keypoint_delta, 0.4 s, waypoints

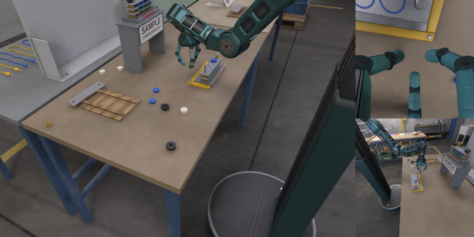R 44 549 1037, 1 100 0, -74 1 -68, 37, tips 0 -27 152, 23 13 152, -23 13 153. Base. Camera 1442, -1 65 76, 100 2 0

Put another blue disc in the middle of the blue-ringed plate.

R362531416485501515513500482t500500500i500500500m501500500
